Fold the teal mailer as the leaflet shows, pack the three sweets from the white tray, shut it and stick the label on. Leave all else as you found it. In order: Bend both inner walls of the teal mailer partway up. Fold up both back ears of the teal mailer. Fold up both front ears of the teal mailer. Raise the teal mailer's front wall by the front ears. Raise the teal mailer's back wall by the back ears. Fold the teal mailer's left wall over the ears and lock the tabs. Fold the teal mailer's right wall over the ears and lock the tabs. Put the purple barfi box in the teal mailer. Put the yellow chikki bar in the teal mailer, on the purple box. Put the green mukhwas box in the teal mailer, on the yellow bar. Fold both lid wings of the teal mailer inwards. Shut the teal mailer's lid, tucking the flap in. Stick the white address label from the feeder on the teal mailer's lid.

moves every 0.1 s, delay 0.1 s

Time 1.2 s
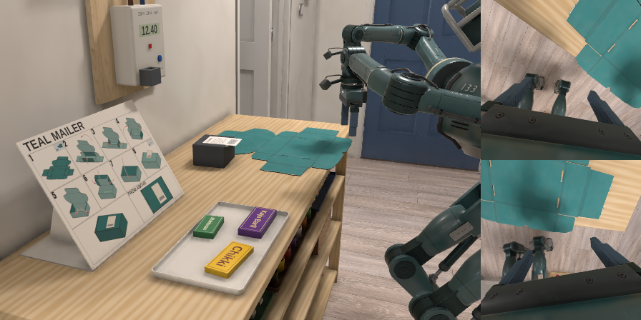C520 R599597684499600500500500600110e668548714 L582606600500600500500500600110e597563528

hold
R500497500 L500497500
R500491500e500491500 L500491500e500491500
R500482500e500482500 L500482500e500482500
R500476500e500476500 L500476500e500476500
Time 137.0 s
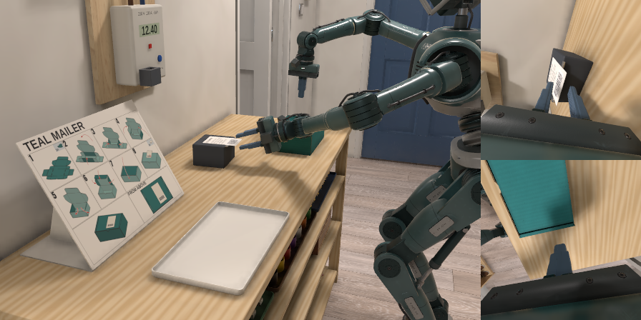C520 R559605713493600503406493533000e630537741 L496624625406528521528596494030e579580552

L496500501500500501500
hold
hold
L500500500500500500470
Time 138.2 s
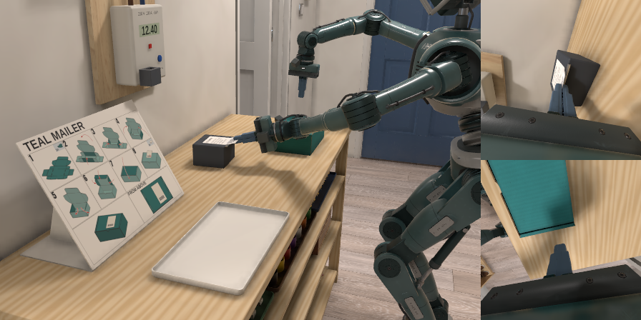C520 R559605713493600502406493533000e630537741 L495622625406525521525597494000e579580553

L504498499500500497500
L508488498
L511476497500500497500
L510469497
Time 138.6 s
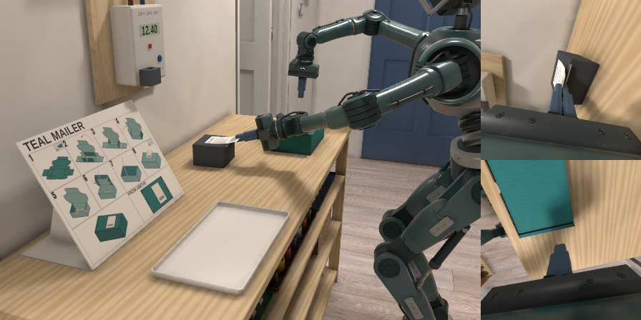C520 R559605713493600502406493533000e630537741 L498617624406528521527596494000e580577550

L513470501499500498500e500481491
L517472506499500498500
L526481517
L533492527500501499500
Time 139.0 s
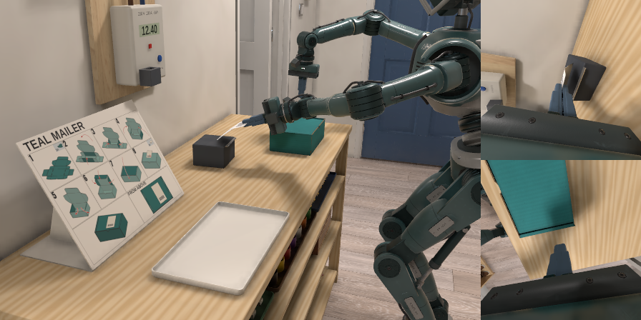C520 R559605713493600502406493533000e630537741 L503607626407530521530595493000e580572547

L538498534500502500500
L538499535501502500500e491504523
L539500536
L539499535500501500500
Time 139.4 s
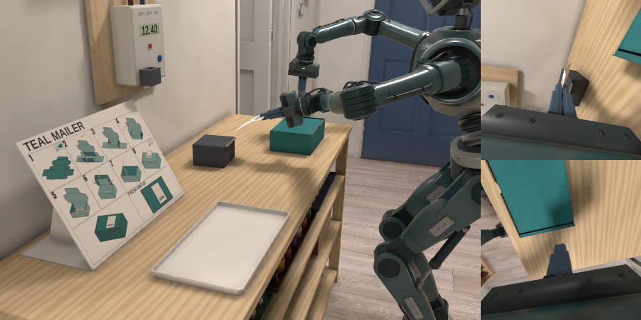C520 R559605713493600502406493533000e630536741 L521606642408531523530595493000e576574557

L539500534500501500500
L539499535500502500500
L538499535e494508537
L539499535500502500500e496508540
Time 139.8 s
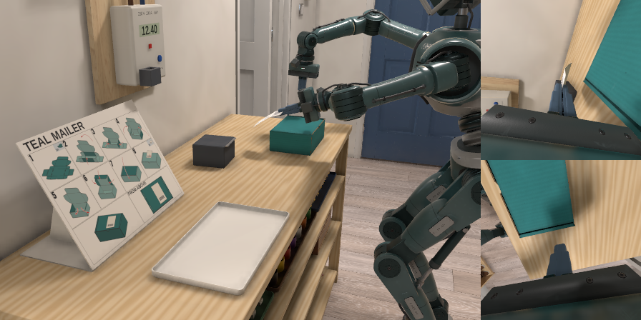C520 R559605713493600503406493533000e630537741 L537606656408531525530595492000e573578571

L539500535e498508542
L539500535500501500500e501510544
L539499535500501500500e503509544
L538499534500502500500e506508544
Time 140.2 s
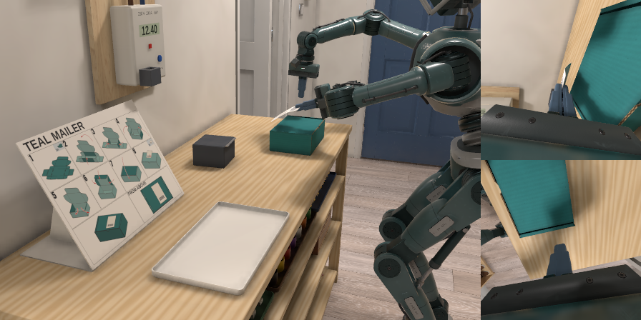C520 R559605713493600503406493533000e630536741 L551606669409531527529595491000e573581584

L534499530
L527500524500501500500
L516500514
L505500505
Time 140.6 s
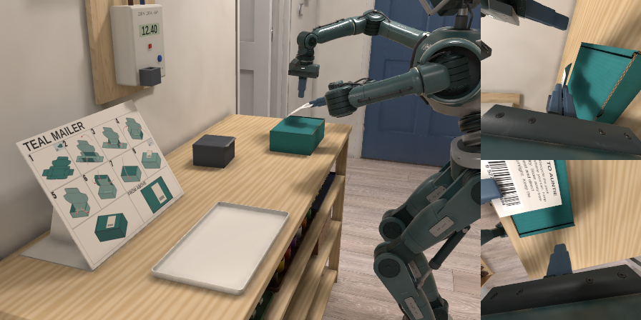C520 R559605713493600502406493533000e630537741 L564605681409531528529595490000e576584602

hold
hold
L500500500
hold
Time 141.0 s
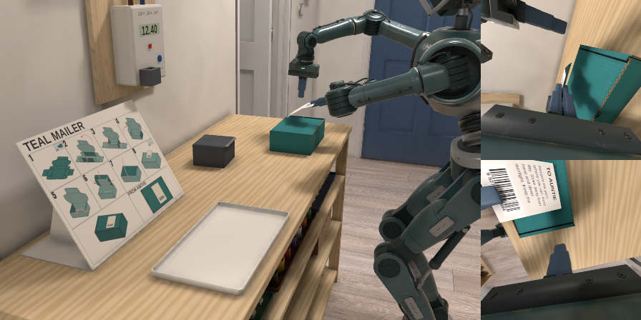C520 R559605713493600502406493533000e630537741 L564605682409531528529595490000e576584602

R497502494 L499504499501500501500
R491506484 L497512498501500502500
R485510473e481504479 L496519497501500503500
R480512467500501500500e477506472 L497520497502500504500
